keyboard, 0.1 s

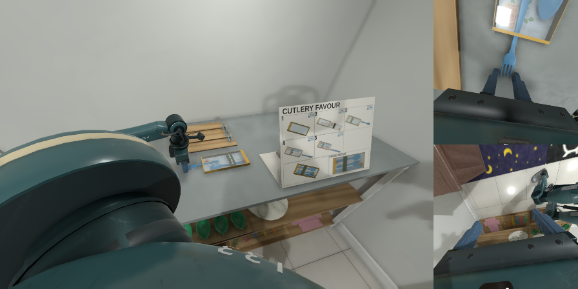R 521 319 -244, -5 98 17, -96 -1 -27, 107. L -136 473 416, 1 100 0, 24 0 -97, 31. Base. Head 45 40. Camera 485, 0 64 77, 100 0 0

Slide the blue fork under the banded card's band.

L> x3
